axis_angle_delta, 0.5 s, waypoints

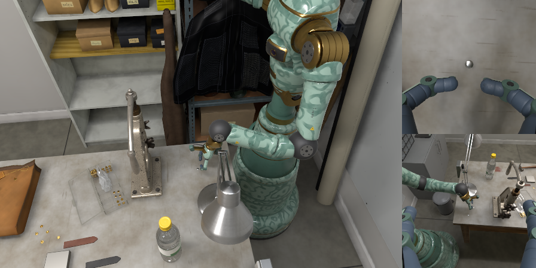R 358 -89 562, 0 87 -50, 100 2 5, 83, tips 0 -50 96, 0 49 97. L 378 207 29, 34 -2 -94, -9 -100 -1, 16, tips 0 14 84, 0 -13 85. Camera 489 750 832, -13 -64 -76, -98 20 1

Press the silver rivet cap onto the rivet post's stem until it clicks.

right position: 0.0 0.0 0.0
left position: 0.8 -0.1 -2.0; rotation: 0.08 1.00 0.00 18.3; gripper: 1.6; thumb: 0.0 0.0 0.0; index: 0.0 0.0 0.0
